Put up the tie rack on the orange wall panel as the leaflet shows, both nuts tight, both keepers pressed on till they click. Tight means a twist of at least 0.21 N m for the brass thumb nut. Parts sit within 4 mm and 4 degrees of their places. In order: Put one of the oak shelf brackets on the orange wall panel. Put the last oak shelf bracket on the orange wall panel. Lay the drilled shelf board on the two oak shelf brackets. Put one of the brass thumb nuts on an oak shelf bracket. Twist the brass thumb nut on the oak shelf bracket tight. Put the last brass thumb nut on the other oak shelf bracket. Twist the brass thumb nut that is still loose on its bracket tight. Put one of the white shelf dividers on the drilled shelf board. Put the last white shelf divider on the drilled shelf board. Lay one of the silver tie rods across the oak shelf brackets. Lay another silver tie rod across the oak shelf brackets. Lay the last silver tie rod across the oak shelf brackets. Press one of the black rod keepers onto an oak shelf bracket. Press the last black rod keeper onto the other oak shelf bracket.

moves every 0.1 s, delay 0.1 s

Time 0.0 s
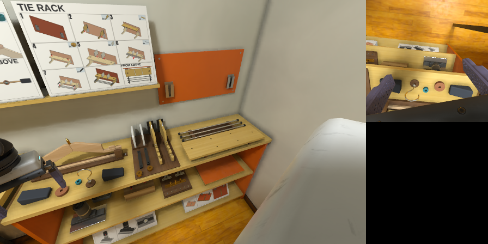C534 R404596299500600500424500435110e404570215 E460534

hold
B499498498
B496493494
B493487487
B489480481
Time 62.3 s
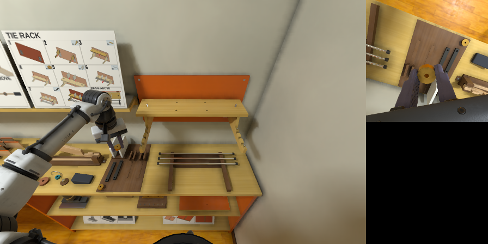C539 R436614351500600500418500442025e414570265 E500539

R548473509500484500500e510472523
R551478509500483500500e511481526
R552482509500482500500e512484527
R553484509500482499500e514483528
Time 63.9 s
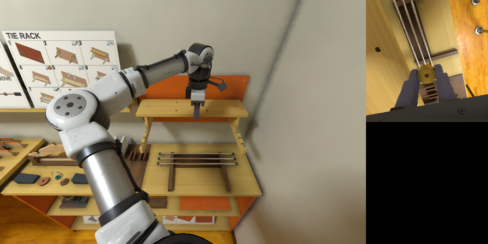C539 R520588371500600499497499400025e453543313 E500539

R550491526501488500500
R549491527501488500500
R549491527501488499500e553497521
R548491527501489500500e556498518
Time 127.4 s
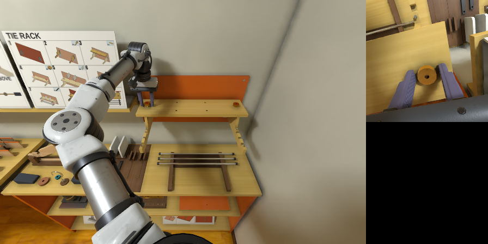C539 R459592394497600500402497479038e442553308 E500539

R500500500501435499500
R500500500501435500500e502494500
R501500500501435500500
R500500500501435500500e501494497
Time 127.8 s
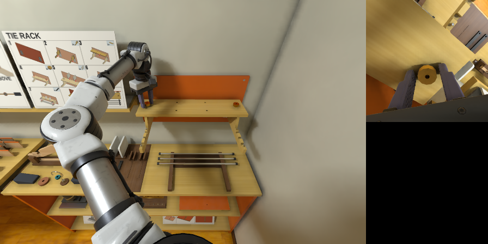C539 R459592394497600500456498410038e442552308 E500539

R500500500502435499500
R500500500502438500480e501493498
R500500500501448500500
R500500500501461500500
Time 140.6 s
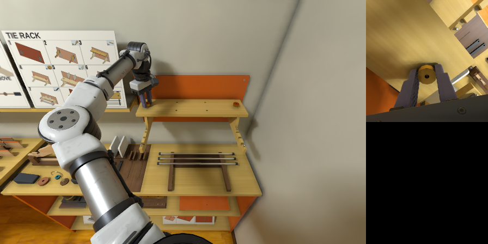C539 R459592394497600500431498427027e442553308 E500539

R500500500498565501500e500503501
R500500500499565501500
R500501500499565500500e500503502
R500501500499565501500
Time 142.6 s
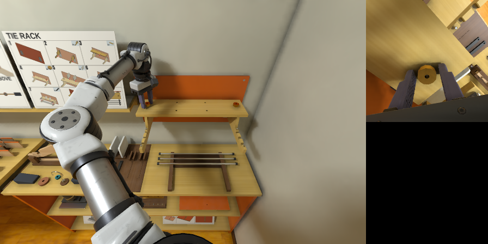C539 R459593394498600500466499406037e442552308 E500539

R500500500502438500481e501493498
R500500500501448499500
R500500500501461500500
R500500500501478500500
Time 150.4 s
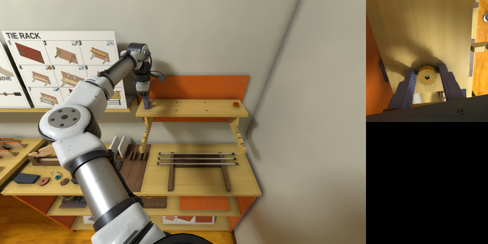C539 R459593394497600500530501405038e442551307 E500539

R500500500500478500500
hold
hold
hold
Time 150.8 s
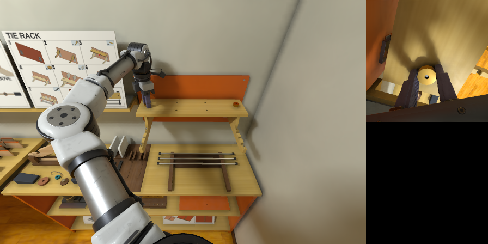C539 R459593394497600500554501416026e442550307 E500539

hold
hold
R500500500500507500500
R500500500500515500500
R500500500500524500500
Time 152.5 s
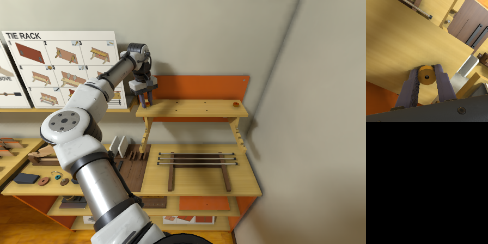C539 R459593394498600500420498440025e441554308 E500539

R500500500499535501500
R500500500499535500500
R500500500499535501500
R500500500499535501500e501500501
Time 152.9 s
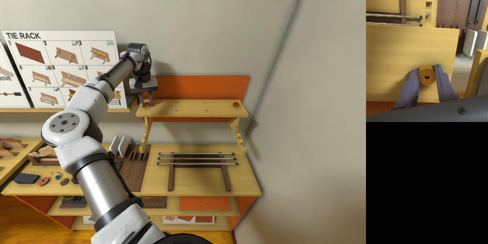C539 R459593394498600500401498485025e441555308 E500539

R500500500499534501500
R500500500499534501500
R500500500499535501500e501501502
R500500500499535501500
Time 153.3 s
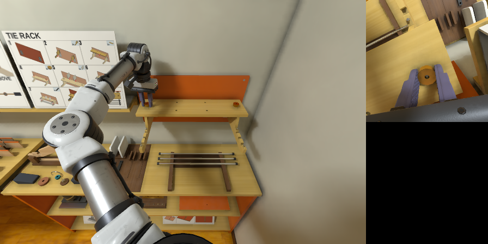C539 R459593394498600500405498532025e441556308 E500539

R500500500499535501500
R500500500499535501500e501500501
R500500500499533501500
R500500500500496500500
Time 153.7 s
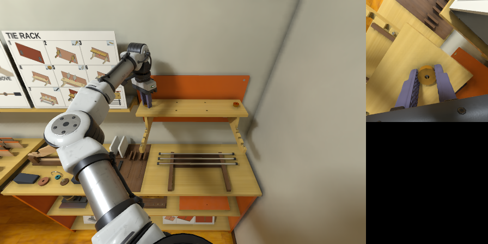C539 R459593394498600500430498571025e441556309 E500539

hold
hold
hold
hold
R500500500500503500500
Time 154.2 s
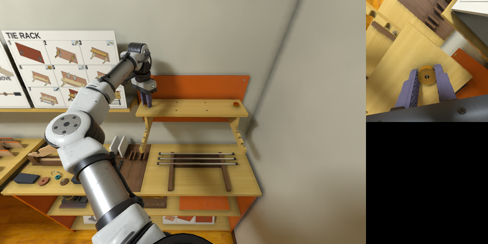C539 R459593394498600500421498561025e441557309 E500539

R500500500500508500500
R500500500500511500500
R500500500500511500500
R500500500500508500500
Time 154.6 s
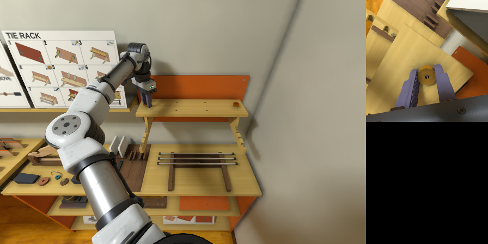C539 R459593394498600500428499569025e441557309 E500539

hold
hold
R500500500500501501514
R500500500500501501512
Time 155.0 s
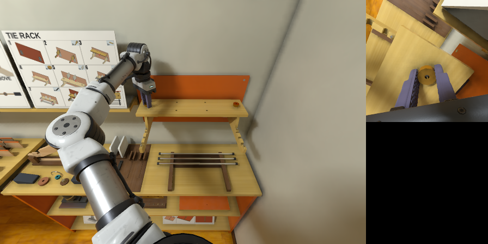C539 R459593394498600500430499571025e441557309 E500539

hold
hold
hold
R500500500500501500500
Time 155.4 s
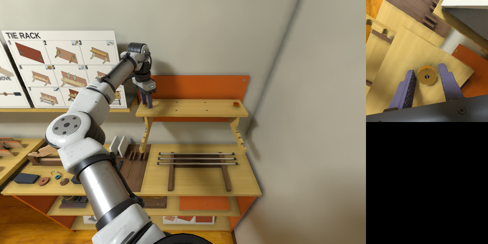C539 R459593394497600500430498571037e441557309 E500539

hold
hold
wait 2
R500487498501499499500
R501477493501497499500
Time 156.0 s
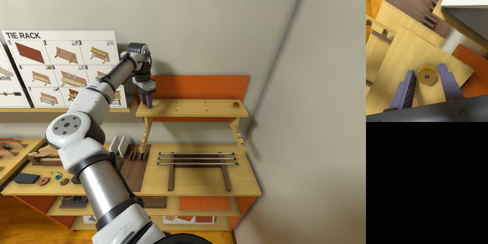C539 R459590394498600501430498571037e441557309 E500539

R504478476503494498500e483489478
R508490460505491497500e467496461
R507501450507489497500e459504450
R504509449508488496500e461511449
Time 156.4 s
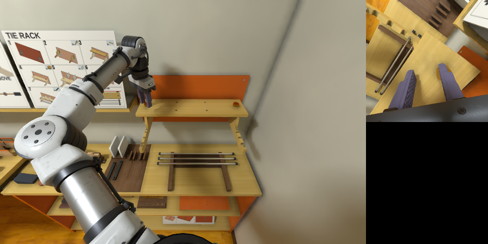C539 R461586381500600507423496563037e431555296 E500539

R495520454508487496500e464517447
R484528461508487495500
R472534474507488495500
R464537487506490496500
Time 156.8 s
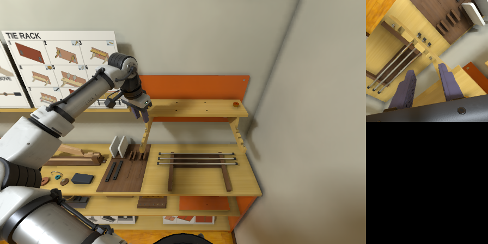C539 R456596366504598519413494548037e418564276 E500539

R461539496505491497500e486530468
R461540499505491497518e490528473
R461540500506491497500e492530474
R462541502506490498500
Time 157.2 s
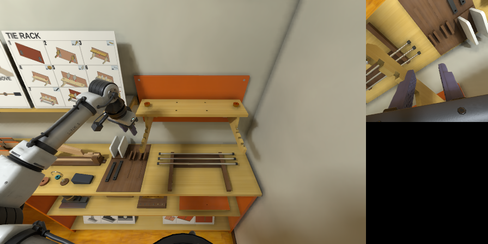C539 R441612365505596527407495536037e413576264 E500539

R465542504507490498500
R467544506506490497500e499532484
R468545508506490497500e500530484
R469545510507490498500e502530489
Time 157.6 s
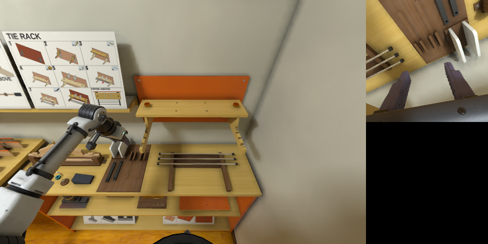C539 R427629367505593536403496523055e412589257 E500539

R471546510507490498500e503530489
R472546511507490497500
R472546511507490497500
R473543511506491498500
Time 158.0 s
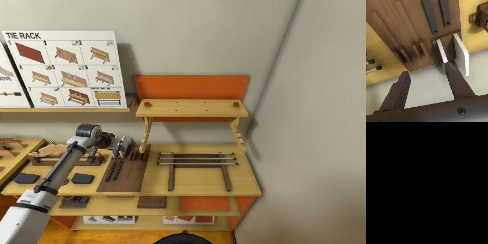C539 R416648371503589545400498509055e414601254 E500539

R478535509505492498500
R484525507504494499500e505515500
R491514503e502507499
R497505501501499500500e500501499
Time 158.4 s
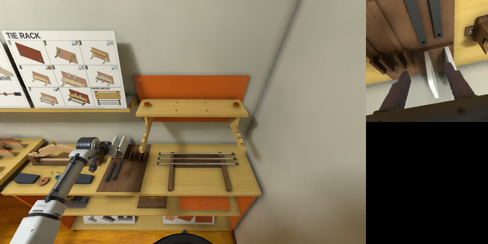C539 R409659374501587550400500501055e416608254 E500539

hold
R500499500
hold
R500502505
R502506515
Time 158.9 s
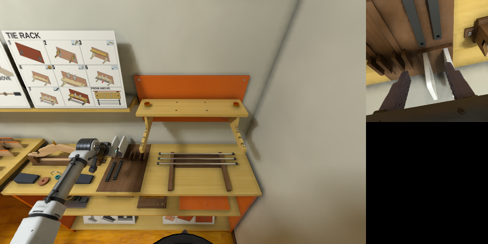C539 R409659374501587550400500501055e416608255 E500539

R504511525500500500471
R504513530
R503514530
R501513528
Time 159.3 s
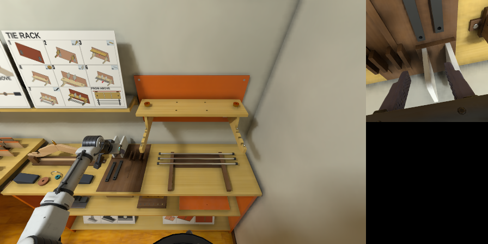C539 R410663384501587550400500501054e419610266 E500539

R500512526e508500526
R500510523e507498523
R500507516
R500504508
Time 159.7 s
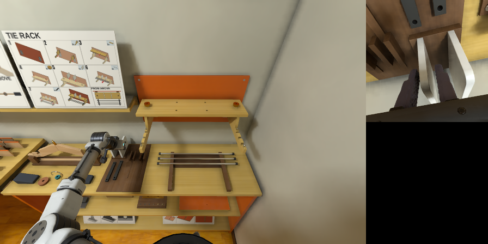C539 R410668393501587550400500501026e422610275 E500539

hold
hold
R500499500500500501474
hold
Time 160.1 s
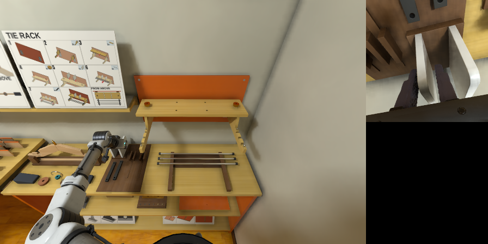C539 R410669395501587550400500501026e422610276 E500539

R500500500
hold
hold
hold
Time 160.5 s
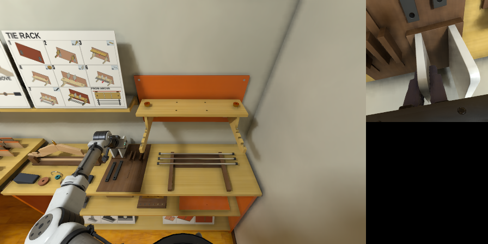C539 R410669395500587550400499501010e422610276 E500539

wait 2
R500490499
R501479498
R505469493
R512467486e490486484
R518462480e488484478
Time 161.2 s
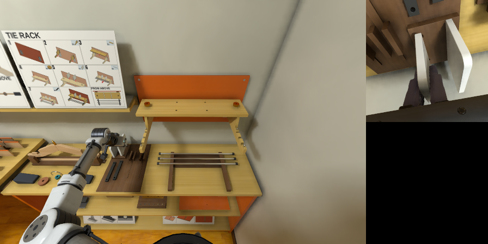C539 R412660393500587550400499501010e419606272 E500539

R521459475e488483475
R523457473
R524457472
R524456471
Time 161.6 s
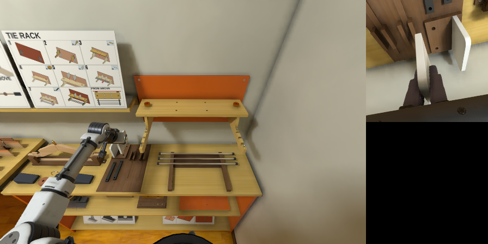C539 R420644383499587550400499500010e415600262 E500539

R524456471e493482479
R523457471e493478479
R524457470
R523457470
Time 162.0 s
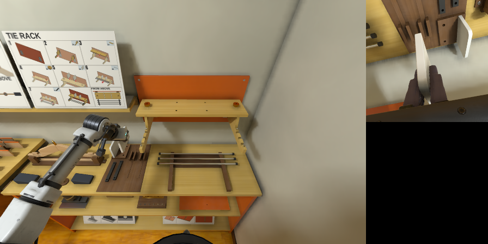C539 R429627371499586550400499500010e412592254 E500539

R524457471
R525457473e498478489
R528456475e498474491
R531456480
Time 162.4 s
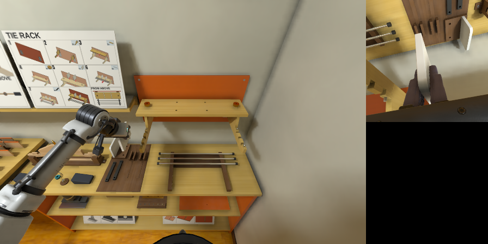C539 R439610360499586550400499500010e411584248 E500539

R535458485
R539459492
R542461496e503468520
R544463502e505466526
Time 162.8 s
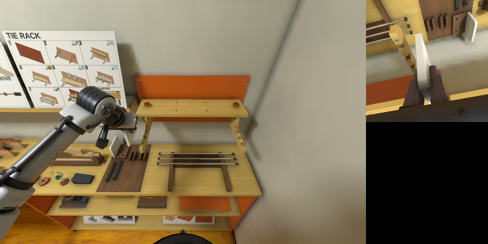C539 R453592354499586550400499500010e412573253 E500539

R546465506e508466532
R548470510e511468536
R549474513e515468539
R550479516e518472542
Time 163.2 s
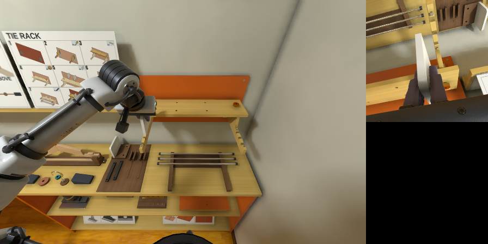C539 R471579357500587550400499500010e416559267 E500539

R551484519e521474543
R551490521e524478544
R551494523e527479543
R551496525e530482543
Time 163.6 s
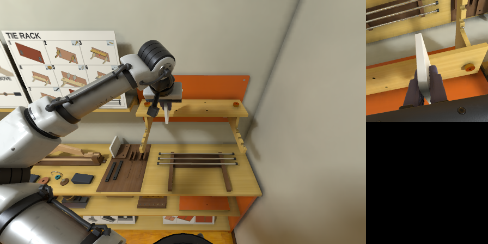C539 R492574365500587550400499500010e426549285 E500539

R551497525e533492547
R551498525e535502549
R551498525e537500545
R550498525e539494538
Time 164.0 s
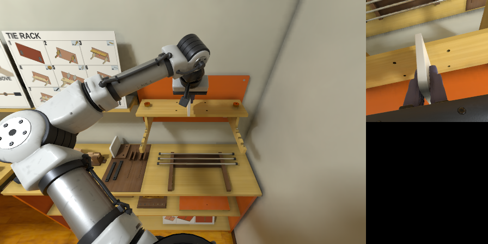C539 R512573375500587550400499500010e440547303 E500539

R547497523e539491531
R539498519
R528499515e525503520
R515499508
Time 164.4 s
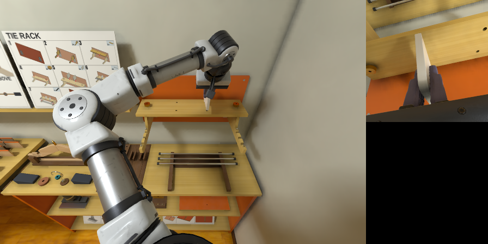C539 R530572384499587550400499500010e454545314 E500539

R505500503500500499500
hold
hold
hold
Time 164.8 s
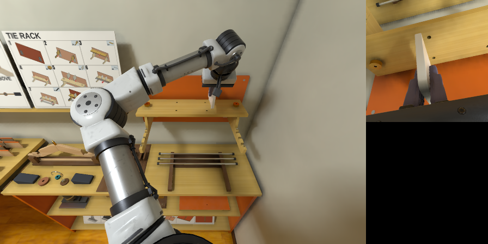C539 R532572385500587550400500500010e455546316 E500539

R497503506
R493506512
R492509515
R492509513
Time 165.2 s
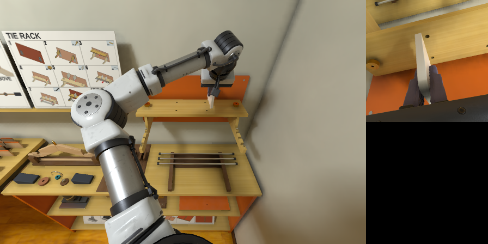C539 R531574388500587550400500500010e455548316 E500539

R495510509
R497509505
R499507502
hold
